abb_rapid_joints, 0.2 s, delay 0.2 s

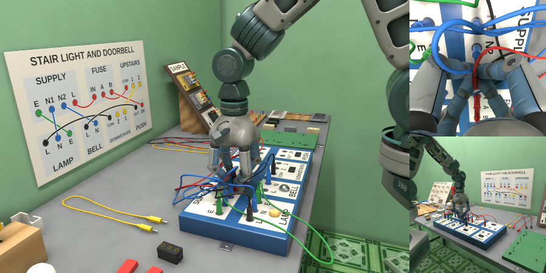R joints -15 52 18 121 0 41 42, 482 -159 67, 0 0 -100, 18 -98 0, 4, tips 0 -12 152, 10 0 152, 0 11 152, -12 0 153. Torso joints 572. Base. Camera 651 449 396, -16 -93 -33, -98 18 -5
MoveAbsJ [-14.6,52.1,18.3,121.0,0.0,40.6,42.4], vmax, fine, tool0;
g_MoveTo 3.9;
Set_thumb [0.0,-12.3,152.0];
Set_index [10.5,0.0,152.1];
Set_middle [0.0,10.6,152.1];
Set_ring [-12.3,0.0,152.8];
Set_torso [571.8];
Set_base [0.0,0.0,0.0];

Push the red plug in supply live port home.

MoveAbsJ [-14.7,52.0,18.6,121.2,-0.1,40.3,42.4], vmax, fine, tool0;
g_MoveTo 8.7;
Set_thumb [0.0,-14.3,152.2];
Set_index [12.3,0.0,152.3];
Set_middle [0.0,12.4,152.2];
Set_ring [-14.3,0.0,152.9];
